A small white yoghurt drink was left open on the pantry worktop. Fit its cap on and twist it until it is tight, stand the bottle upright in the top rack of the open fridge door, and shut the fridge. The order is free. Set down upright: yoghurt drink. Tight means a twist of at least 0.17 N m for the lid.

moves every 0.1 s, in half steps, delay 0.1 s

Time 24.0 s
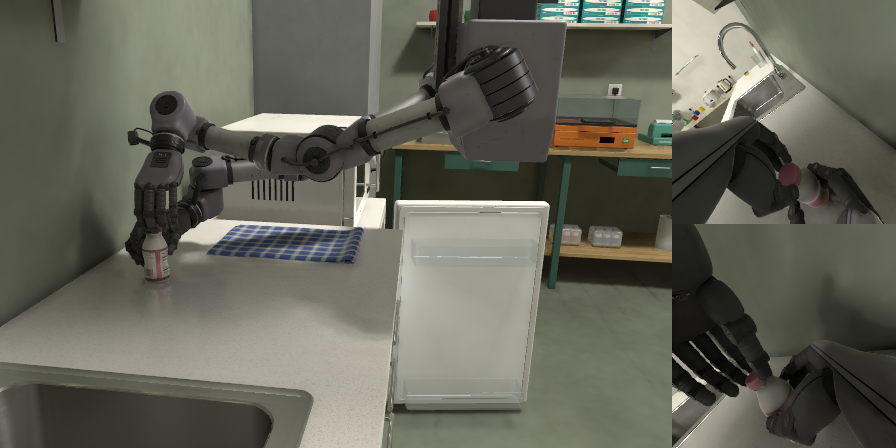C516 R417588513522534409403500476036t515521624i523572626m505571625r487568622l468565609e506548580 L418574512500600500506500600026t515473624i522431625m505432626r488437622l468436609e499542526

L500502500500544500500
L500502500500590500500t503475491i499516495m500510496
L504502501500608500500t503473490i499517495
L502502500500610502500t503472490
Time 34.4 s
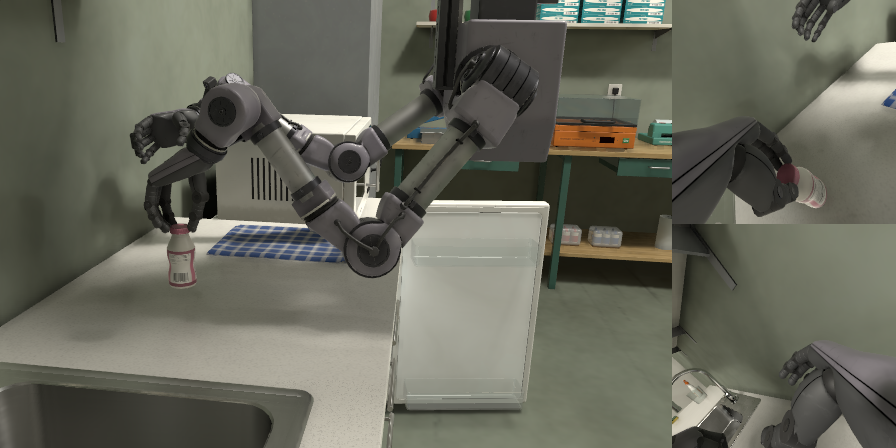C516 R415540540511534407401500489064t515507624i524586626m505586625r486586622l464587609e510556584 L439566482500600500596500473025t515471624i522432625m505431626r488438622l469438609e519574479

hold
hold
B496499500
B489498500
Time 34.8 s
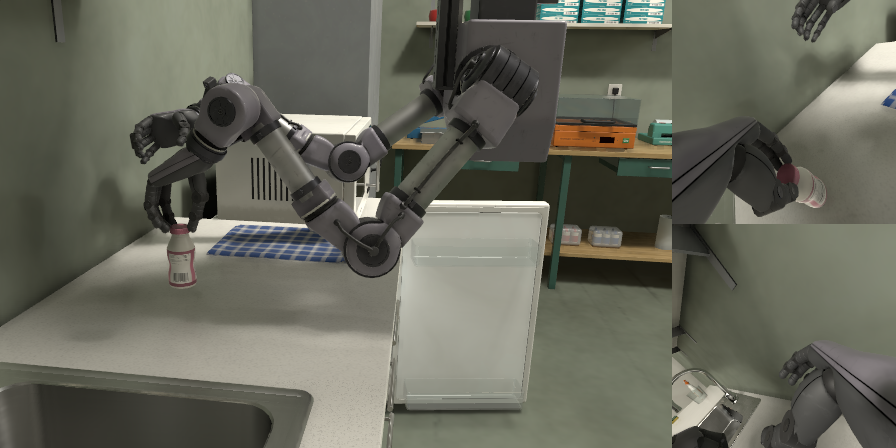C516 R415540540511534407401500489064t515507624i524586626m505586625r486586622l464587609e510556584 L439566482500600500596500472025t515471624i522432625m505431626r488438622l469438609e519574480

B480497499
B471496499
B462494498
B454493498
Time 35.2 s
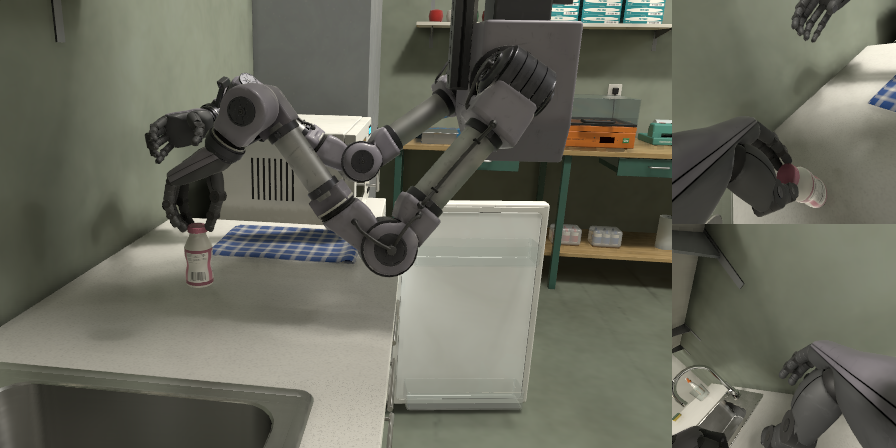C516 R424540541511534407401500489064t515507624i524586626m505586625r486586622l464587609e517556585 L448566484500600500596500472025t515471624i522432625m505431626r488438622l469438609e526574480

B447492498
R504502501 B442491498
B437491498
B434490497
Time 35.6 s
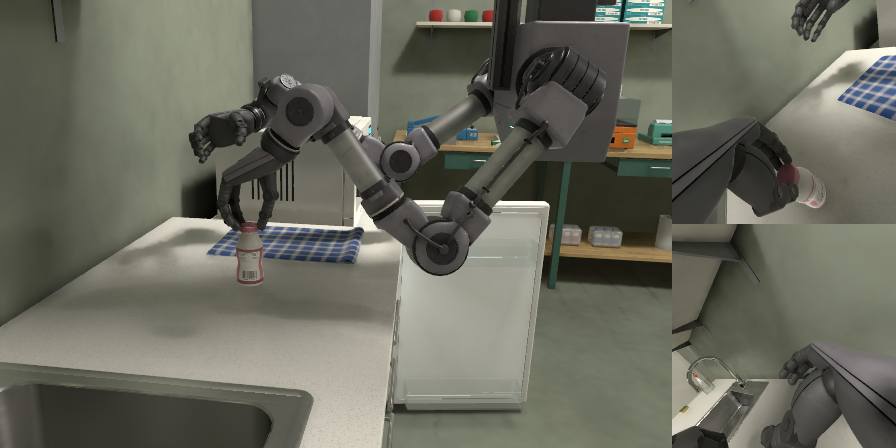C516 R448540544510534406401500489064t515507624i524586626m505586625r486586622l464587609e539556588 L471566487500600500596500472025t515471624i522432625m505431626r488438622l469438609e547574483

B430490497
B428489497
B428489497
B429489497
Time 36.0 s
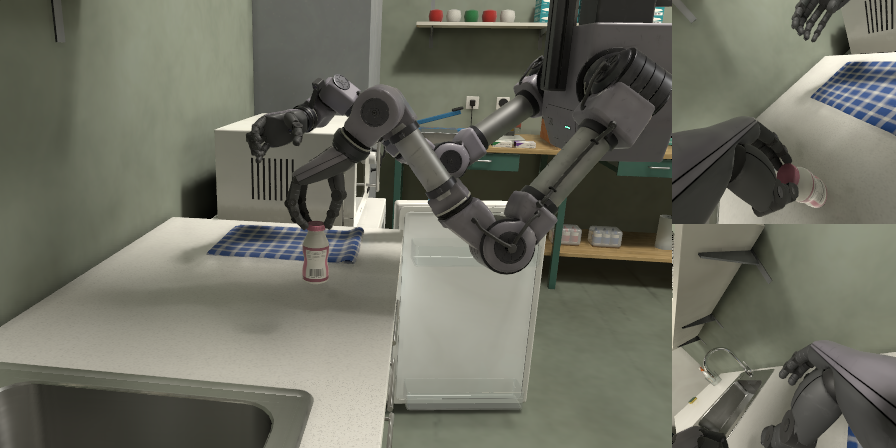C516 R477540548509534406400500490064t515507624i524586626m505586625r486586622l464587609e569556591 L500566491500600500596500471025t515471624i522432625m505431626r488438622l469438609e576574486

B432490497
B435490498
B438491498
B445492498
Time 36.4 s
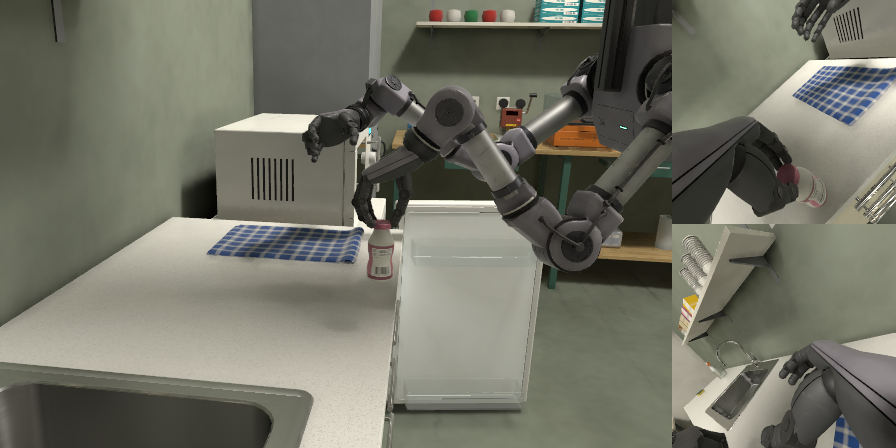C516 R506540552509534406400500491064t515507624i524586626m505586625r486586622l464587609e598556594 L529566494500600500595500470025t515471624i522432625m505431626r488438622l469438609e605574489

B452493498
B457493498
B465495499
B473496499
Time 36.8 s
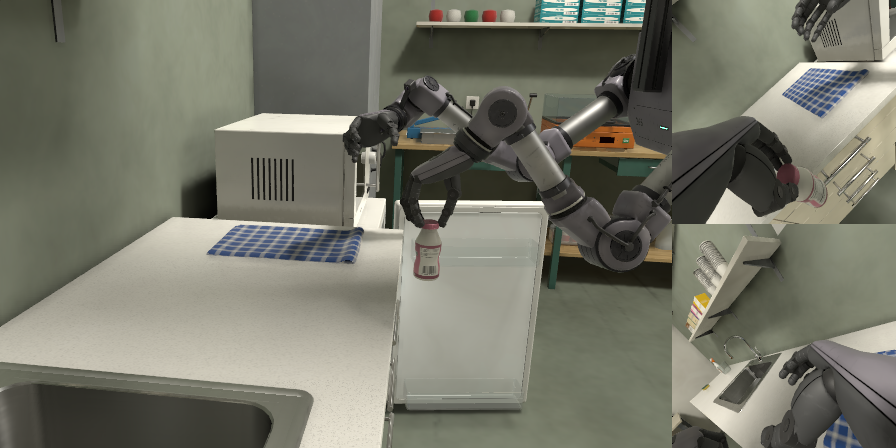C516 R526540554508534406400500492064t515507624i524586626m505586625r486586622l464587609e620556596 L549566496500600500595500469025t515471624i522432625m505431626r488438622l469438609e626574491

B483497499
B492498499
B498497497
B499491489
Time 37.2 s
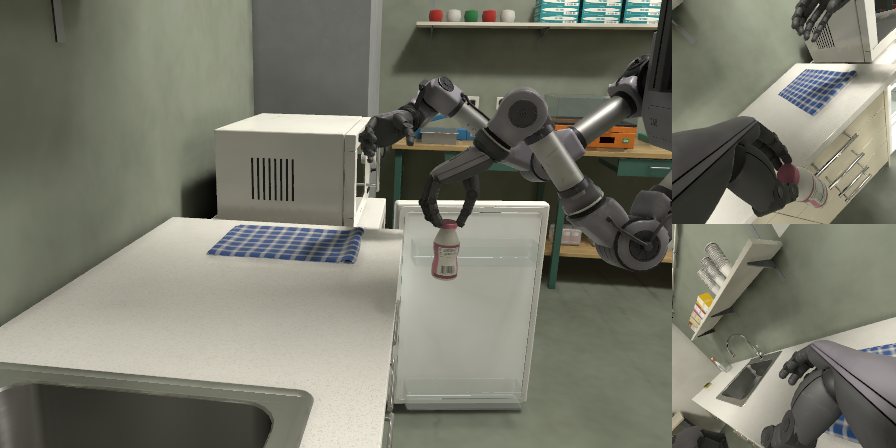C516 R533540556508534406400500492064t515507624i524586626m505586625r486586622l464587609e629557597 L555566497500600500595500469025t515471624i522432625m505431626r488438622l469438609e634574492

B498481479
R501500506502500500500 B497471468
B495462458
B493456450
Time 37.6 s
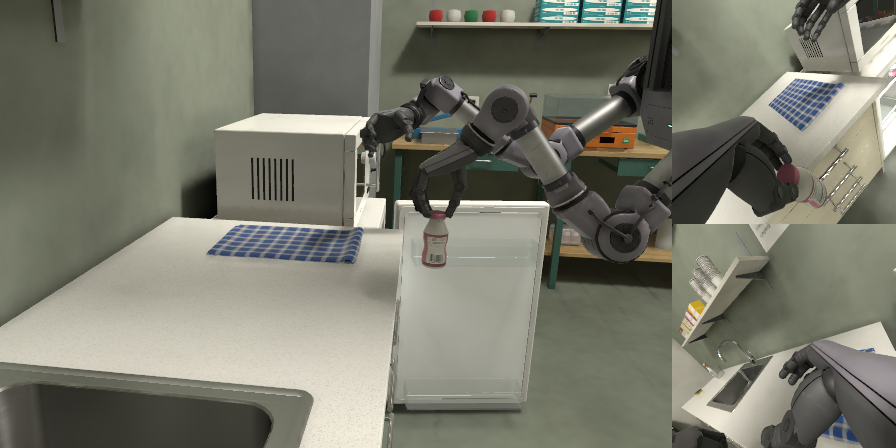C516 R534540576501534406400500499064t515507624i524586626m505586625r486586622l464587609e632556608 L552566516500600500593500463025t515471624i522432625m505431626r488438622l469438609e632574502

B492449442
B491443436
B490438430
B489433424
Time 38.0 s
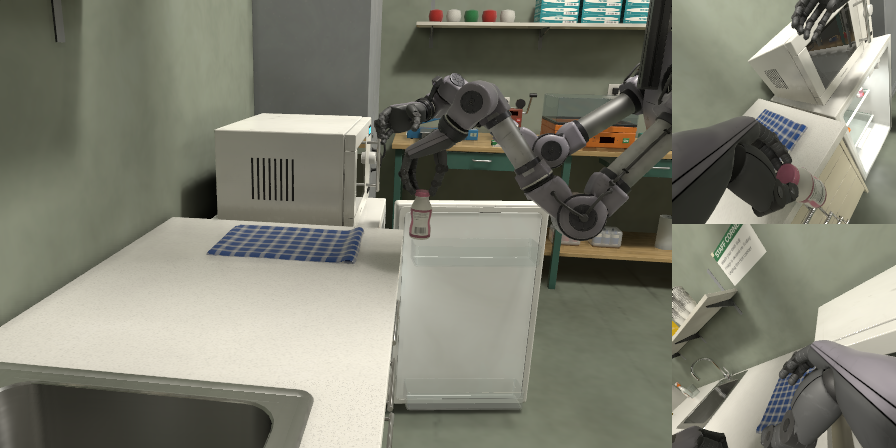C516 R545539626485534407401500516064t515507624i524586626m505586625r486586622l464587609e646556639 L553565564500600500585500447025t515471624i522432625m505431626r488438622l469438609e629574535

B488430420
B488429420
B488431421
B488432422
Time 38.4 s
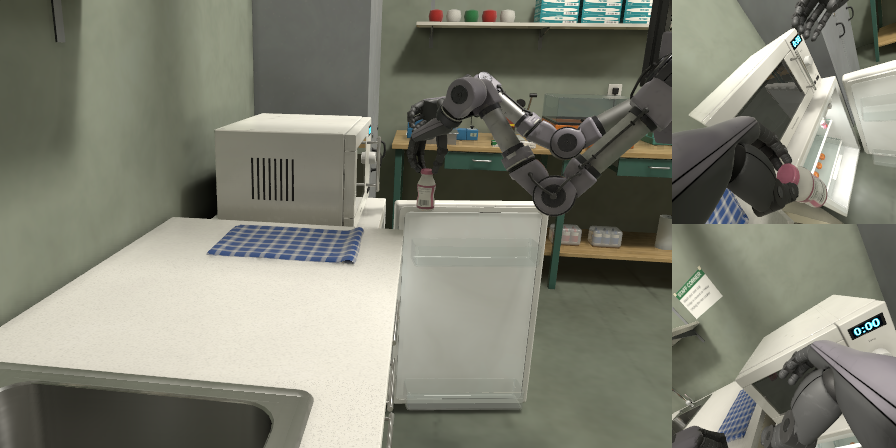C516 R574539690464535414408500539064t515507624i524586626m505586625r486586622l464587609e675556678 L567566628500600500570500429025t515471624i522432625m505431626r488438622l469438609e633574581

B488432423
B489435427
R500502498 B490439430
B491445437
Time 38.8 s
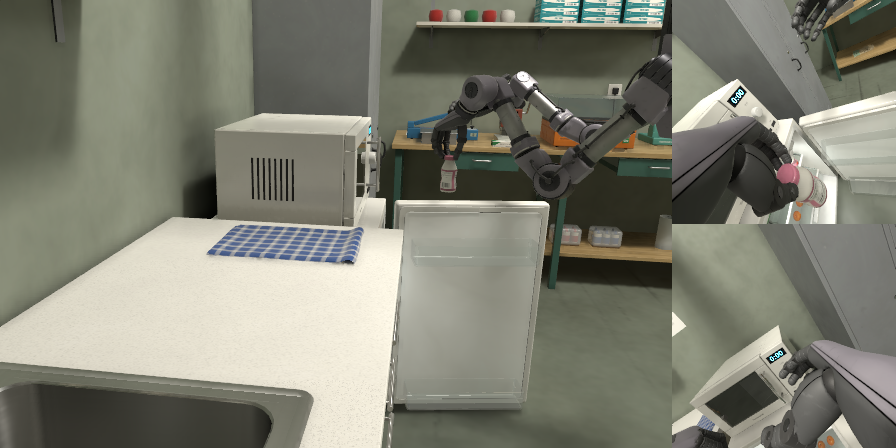C516 R614539742445534424419500558064t515507624i524586626m505586625r486586622l464587609e710556708 L594566683500600500553500415025t515471624i522432625m505431626r488438622l469438609e648574623

B493452446
B494458453
B496468463
B497476473
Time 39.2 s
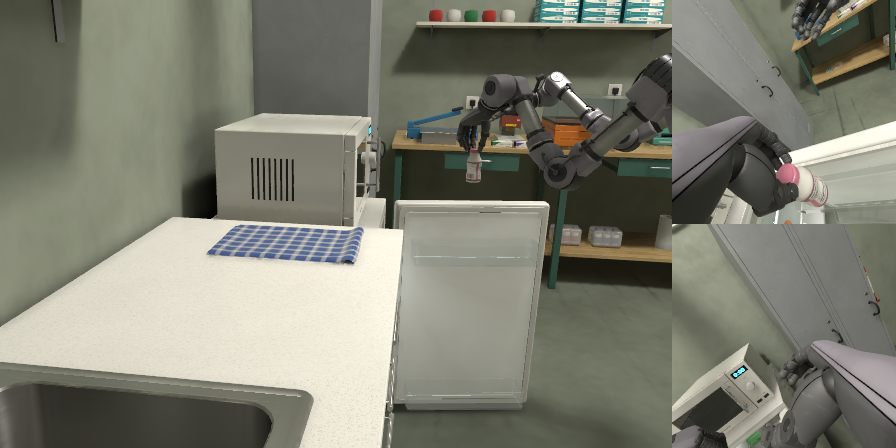C516 R649540773434535433429500570064t515507624i524586626m505586625r486586622l464587609e740556726 L620566718500600500539500408025t515471624i522432625m505431626r488438622l469438609e665574652

B498485483
Lt506466486 B499494492
hold
hold
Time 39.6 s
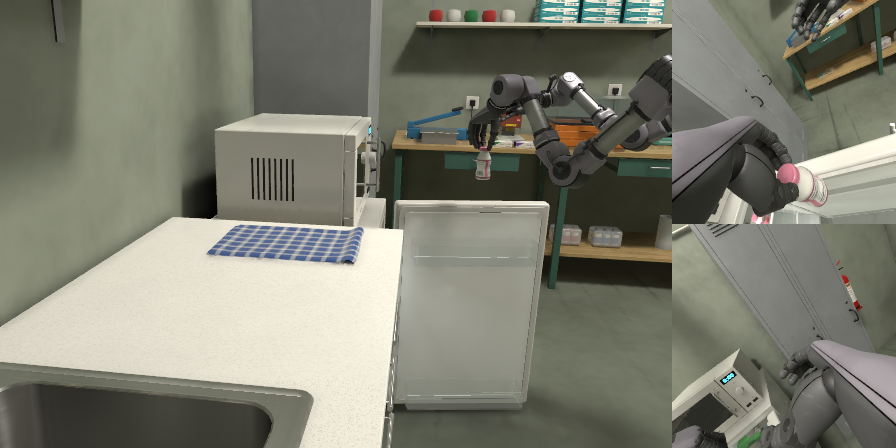C516 R660540780431534436432500573064t515507624i524586626m505586625r486586622l464587609e751556730 L628566727500600500535500406025t515471624i522432625m505431626r488438622l469438609e672574661

hold
hold
hold
hold
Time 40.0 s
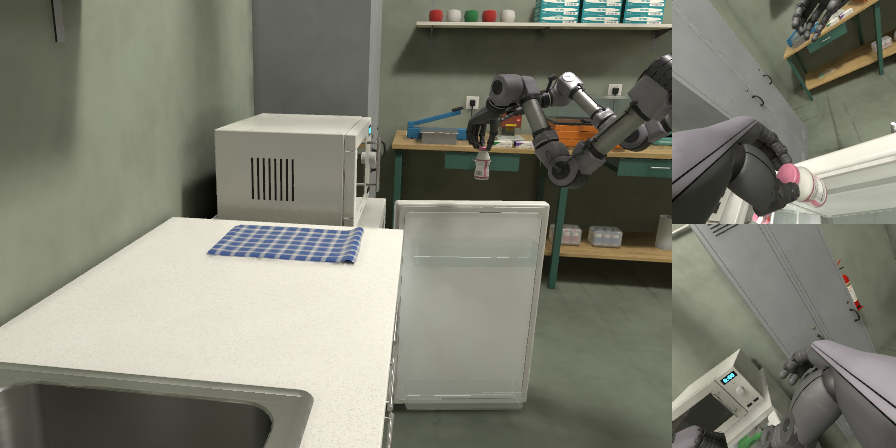C516 R659540780431534436432500573064t515507624i524586626m505586625r486586622l464587609e751556730 L627566726500600500535500406025t516472624i522432625m505431625r488438622l469438609e672574661

hold
R500500500 L502512502500502500500
L505526505500504500500
L511552508500508500500
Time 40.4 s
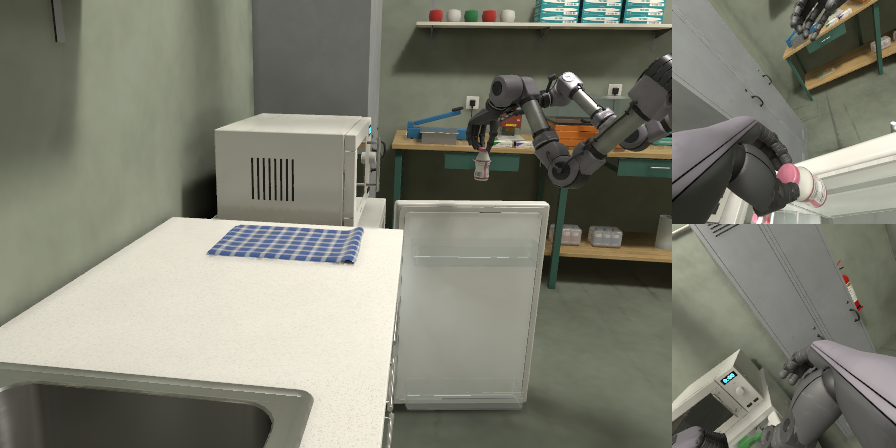C516 R659540780431534436432500573064t515507624i524586626m505586625r486586622l464587609e751556730 L627567726500600500534500406025t516472624i522432625m505431625r488438622l469438609e672574660

L513572510500508500500
L511598510500508500500
L509612507500508500500
L505620505
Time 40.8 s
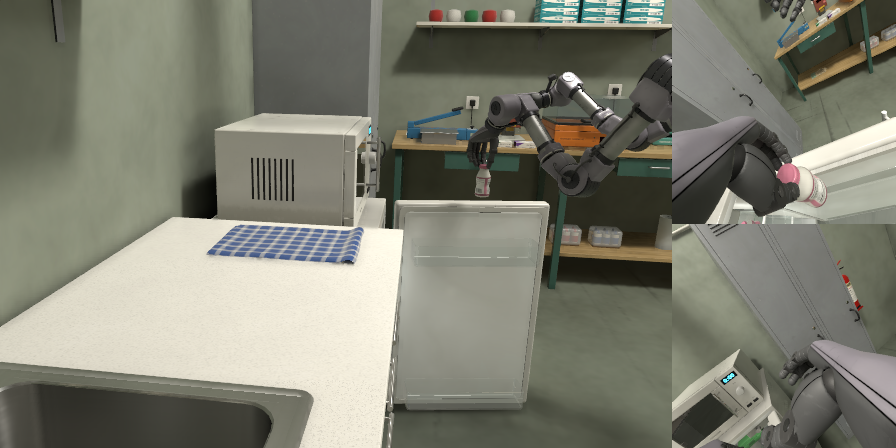C516 R659540780431534436432500573064t515507624i524586626m505586625r486586622l464587609e751556730 L629584728500600500529500404025t516472624i522432625m505431625r488438622l469438609e678579656

L504620503
L502622500
L500618500t504466486
L498612500
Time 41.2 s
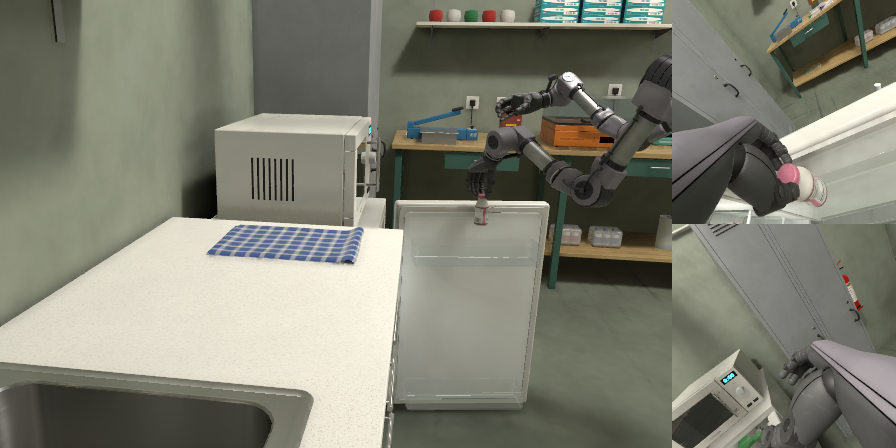C516 R659540780431534436432500573064t515507624i524586626m505586625r486586622l464587609e751556730 L630610729501600500527499404025t516472624i522432625m505431625r488438622l469438609e686585650

L500602500
L500586500
L500570500
L500552502
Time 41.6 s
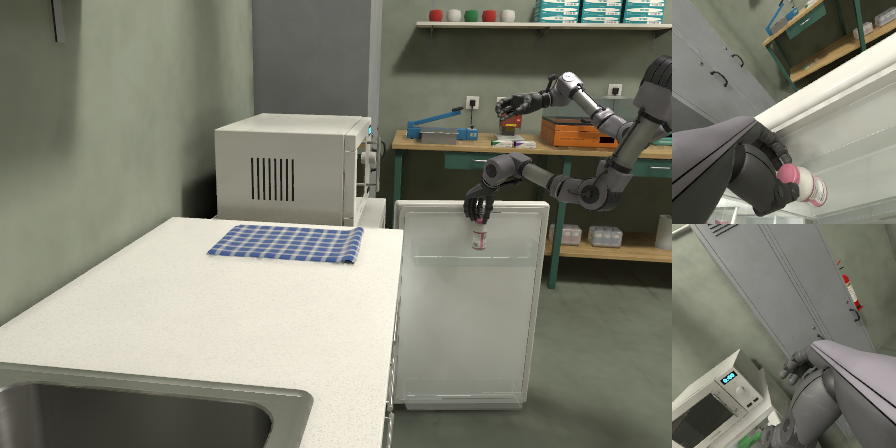C516 R659540780431534436432500573064t515507624i524586626m505586625r486586622l464587609e751556730 L630630729501600500527500404025t516472624i522432625m505431625r488438622l469438609e690587647

L500536502
L500520500
L498512500
hold
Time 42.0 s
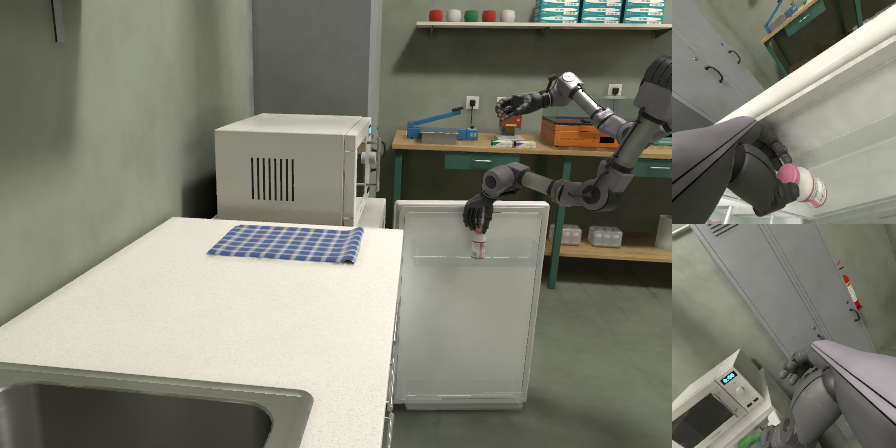C516 R659540780431534436432500573064t515507624i524586626m505586625r486586622l464587609e751556730 L630638729500600500527500404025t516472624i522432625m505431625r488438622l469438609e691587648

Lt503467486
L500498500
hold
hold
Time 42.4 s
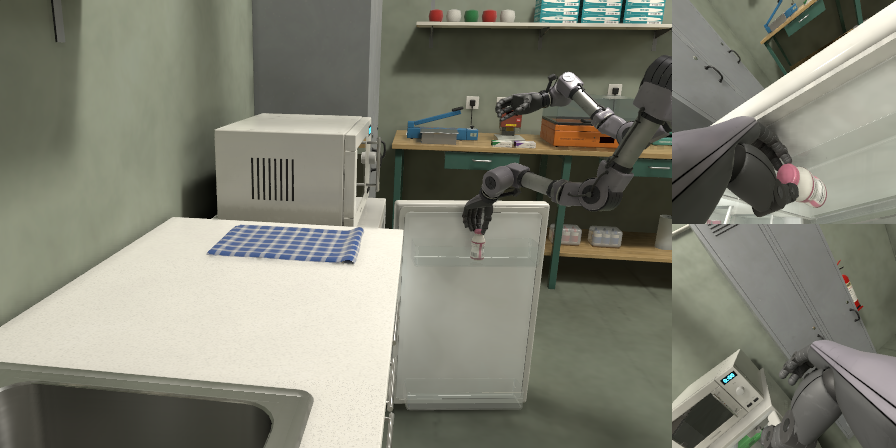C516 R659540780431534436432500573064t515507624i524586626m505586625r486586622l464587609e751556730 L630638729500600500527500404025t514472624i522432625m505431626r488438622l469438609e691587648

hold
L500502500
L500506500
L500508500
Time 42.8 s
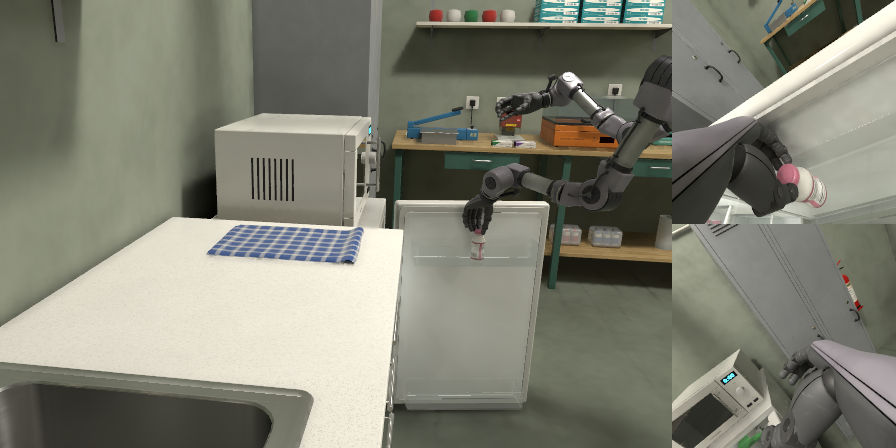C516 R659540780431534436432500573064t515507624i524586626m505586625r486586622l464587609e751556730 L630638729500600500527500404025t514472624i522432625m505431626r488438622l469438609e691587648

L500508500
L500508500
L500508500
L500508500
